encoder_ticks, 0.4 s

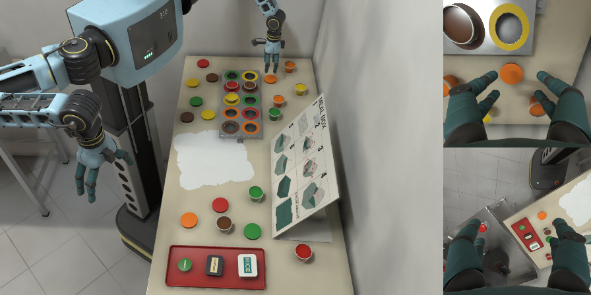R joints 85 114 -72 139 101 -97 -64, 269 -392 373, 0 0 -100, 0 100 0, 112, tips 19 -66 131, 19 66 131, -19 66 131, -19 -66 131. L joints 46 99 -101 92 98 -36 -70, 227 572 75, 0 -1 -100, -52 85 -1, 60, tips 19 38 131, 19 -38 131, -19 -38 131, -19 38 131. Torso joints 896. Base. Camera 809 -693 1134, -36 54 -76, 83 56 0
3014,3345,1226,3625,3200,943,1316,112,19,-66,131,19,66,131,-19,66,131,-19,-66,131,2572,3174,900,3099,3166,1642,1250,60,19,38,131,19,-38,131,-19,-38,131,-19,38,131,896,0,0,2048

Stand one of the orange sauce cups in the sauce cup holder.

3014,3345,1226,3625,3199,943,1316,112,19,-66,131,19,66,131,-19,66,131,-19,-66,131,2593,3025,924,2752,3382,1535,983,61,19,39,131,19,-39,131,-19,-39,131,-19,39,131,896,0,0,2048
